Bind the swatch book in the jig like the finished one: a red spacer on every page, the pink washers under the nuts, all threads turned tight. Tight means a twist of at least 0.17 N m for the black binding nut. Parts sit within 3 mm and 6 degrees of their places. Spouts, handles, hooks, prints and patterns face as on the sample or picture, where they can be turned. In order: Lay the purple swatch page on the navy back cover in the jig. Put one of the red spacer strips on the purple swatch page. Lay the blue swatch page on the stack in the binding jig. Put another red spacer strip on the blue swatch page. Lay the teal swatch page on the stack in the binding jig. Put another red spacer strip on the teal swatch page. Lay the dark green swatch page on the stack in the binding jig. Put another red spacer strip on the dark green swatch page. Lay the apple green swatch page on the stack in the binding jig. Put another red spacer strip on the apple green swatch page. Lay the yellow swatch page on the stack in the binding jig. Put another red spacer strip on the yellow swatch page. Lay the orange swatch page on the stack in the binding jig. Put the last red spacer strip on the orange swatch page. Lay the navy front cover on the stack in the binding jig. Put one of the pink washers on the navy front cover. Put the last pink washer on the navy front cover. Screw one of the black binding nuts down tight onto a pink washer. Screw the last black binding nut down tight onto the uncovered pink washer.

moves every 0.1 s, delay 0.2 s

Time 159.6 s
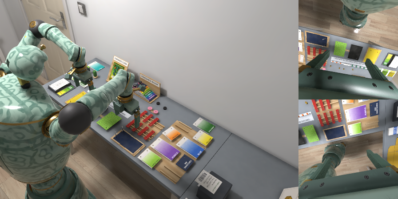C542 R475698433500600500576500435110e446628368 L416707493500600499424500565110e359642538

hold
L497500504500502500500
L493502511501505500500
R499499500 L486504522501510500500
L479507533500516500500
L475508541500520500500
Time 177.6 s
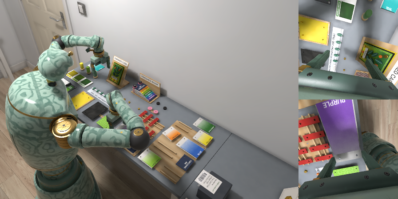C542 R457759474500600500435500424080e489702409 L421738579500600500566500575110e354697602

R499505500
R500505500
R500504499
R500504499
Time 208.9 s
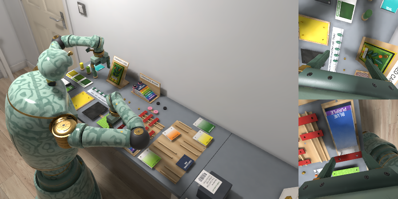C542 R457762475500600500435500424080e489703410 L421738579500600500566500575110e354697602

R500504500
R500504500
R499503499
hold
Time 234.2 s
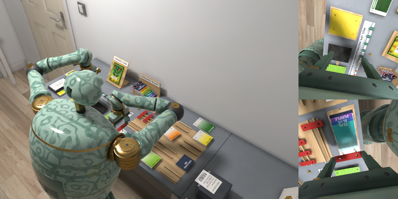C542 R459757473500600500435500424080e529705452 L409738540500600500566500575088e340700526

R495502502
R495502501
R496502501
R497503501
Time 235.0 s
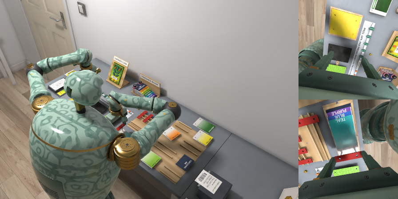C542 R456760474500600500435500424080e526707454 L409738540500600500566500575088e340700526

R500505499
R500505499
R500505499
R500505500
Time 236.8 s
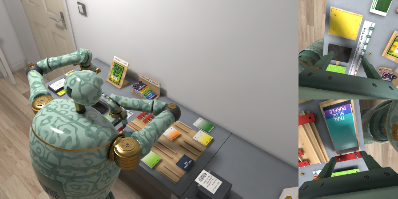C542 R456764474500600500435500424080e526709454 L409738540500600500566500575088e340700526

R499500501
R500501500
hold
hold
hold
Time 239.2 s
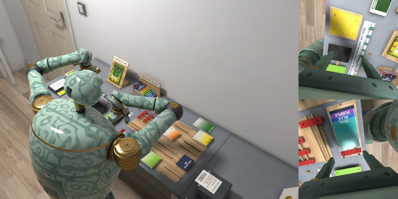C542 R463757476500600500435500424088e531703450 L409738540500600500566500575088e340700526

R552501511
R551501510500501499500
R552501510
R552501510
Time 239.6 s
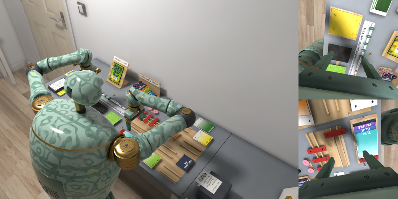C542 R485757480500600500434500425088e543701436 L409738540500600500566500575088e340700526

R552501510500500500503e513500476
R551501511
R551501511500501499500
R551501510500501499500
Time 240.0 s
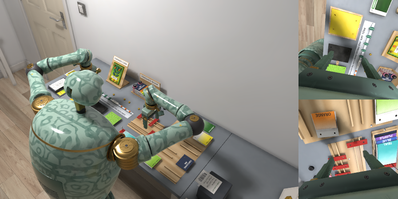C542 R511758486499600500434500425091e549701425 L409738540500600500566500575088e340700526

R551501510
R552501511
R552501511
R552500511
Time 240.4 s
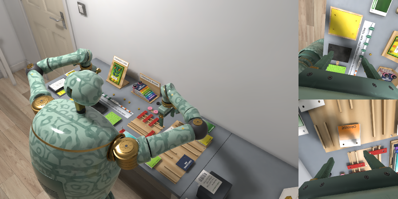C542 R534759490500600500433500425091e551700420 L409738540500600500566500575088e340700526

R551500511500501499500
R551501511
R550503511
R544510510500500500500
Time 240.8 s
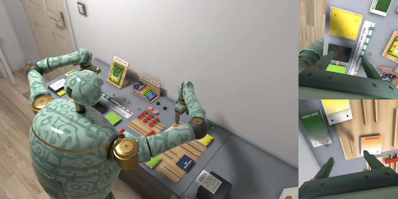C542 R554759494500600500433500426091e550699422 L409738540500600500566500575088e340700526

R536518509
R522521506
R508519503
R500511501
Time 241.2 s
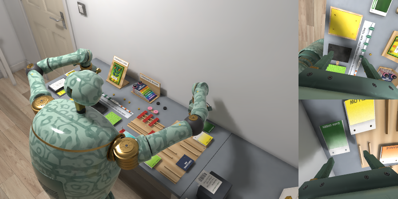C542 R570766498499600500433499426091e547703429 L409738540500600500566500575088e340700526

hold
hold
hold
hold
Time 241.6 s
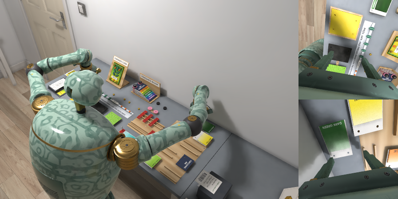C542 R570768498500600500433500426091e547705430 L409738540500600500566500575088e340700526

R502501502500500500466
R503503503500500500460
R504505503500500500460
R504506503500500500464
R502507502
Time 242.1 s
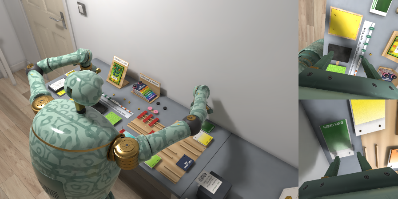C542 R571770499500600500433500426043e546706432 L409738540500600500566500575088e340700526

R501507501
R500507500
R500507500
R500505500
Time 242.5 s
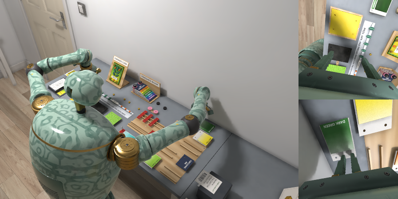C542 R572773500500600500433500426016e545708433 L409738540500600500566500575088e340700526

R500503500
hold
R500501499
hold
hold
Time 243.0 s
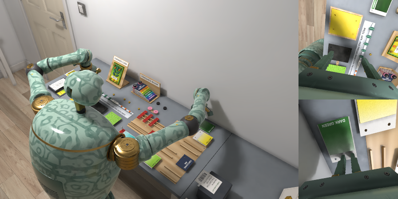C542 R572775500500600500433500426016e544709434 L409738540500600500566500575088e340700526

hold
R499501498
R497501495
R494502492
R492501490
R492501490
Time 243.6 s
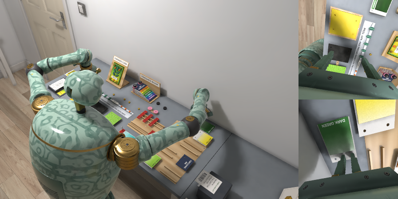C542 R570775498500600500433500426017e546708431 L409738540500600500566500575088e340700526

R495501494
hold
hold
R499497499
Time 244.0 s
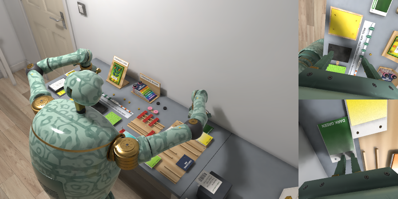C542 R569775496500600500433500426016e548708428 L409738540500600500566500575088e340700526

R499493499500500500540
R503488502500500500540
R506486505500500500540
R506487507500500500540
R505491505500500500536
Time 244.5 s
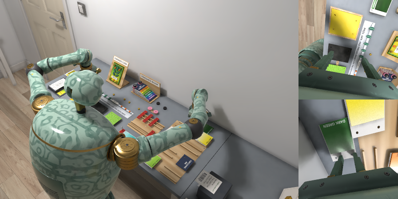C542 R570771497500600500433500426056e547706429 L409738540500600500566500575088e340700526

R503495502
hold
hold
hold
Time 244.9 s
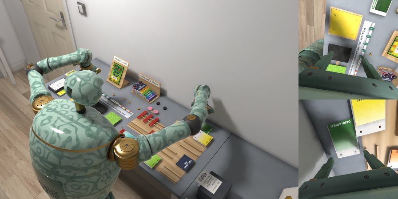C542 R571768499500600500433500426092e546705431 L409738540500600500566500575088e340700526

hold
R500505500500500500492
R500511500
R499514499
R499512499
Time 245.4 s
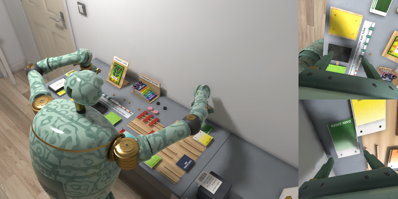C542 R571770499500600500433500426084e546706432 L409738540500600500566500575088e340700526

R500509499
R500507500
hold
hold
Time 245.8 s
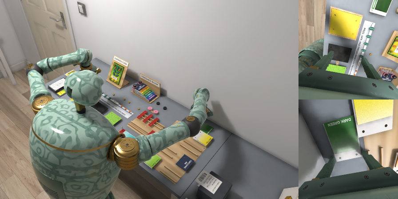C542 R571775499500600500433500426084e545709432 L409738540500600500566500575088e340700526

hold
R500501500500499500497
hold
hold
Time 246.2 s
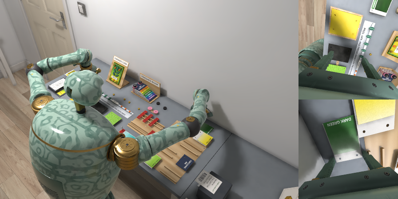C542 R571775499500600501433501426081e546709432 L409738540500600500566500575088e340700526

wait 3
R499502500500500500500
R499502500500500500495
R499502499500500500500
hold
hold
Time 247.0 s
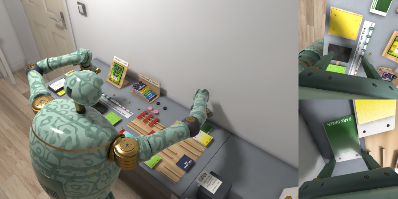C542 R571775499501600501433501426080e546709431 L409738540500600500566500575088e340700526

R499502500500500500495
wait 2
R499494499
R499484499
R500467499499500500500
R496457498
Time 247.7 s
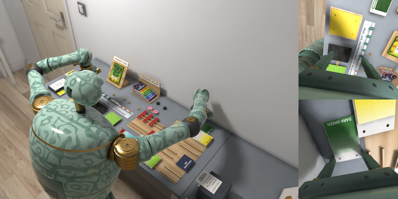C542 R571774499501600501433501426080e546707431 L409738540500600500566500575088e340700526

R481461496
R466474492
R456487488
R450496487500500501500
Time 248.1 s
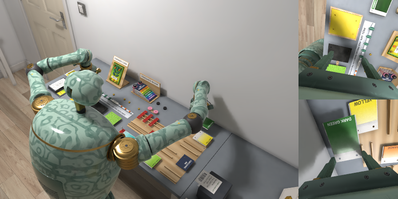C542 R566758498501600500433501426080e548698426 L409738540500600500566500575088e340700526

R448500487
R448501487
R448501487
R448501487
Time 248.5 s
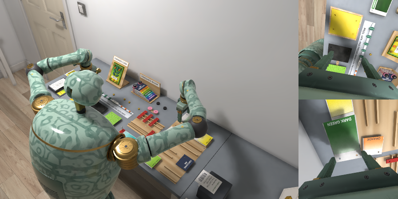C542 R542756492501600500433501426080e551697420 L409738540500600500566500575088e340700526

R447500488
R447500488500499500500e498507507
R448501487e497507509
R448501487500500501500
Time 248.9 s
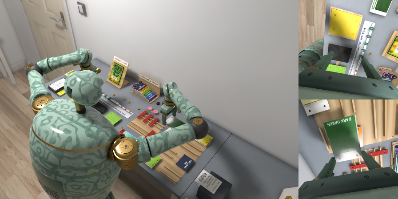C542 R523756487501600500433500426080e551699421 L409738540500600500566500575088e340700526

R447500488
R447501488
R448501488
R448500488
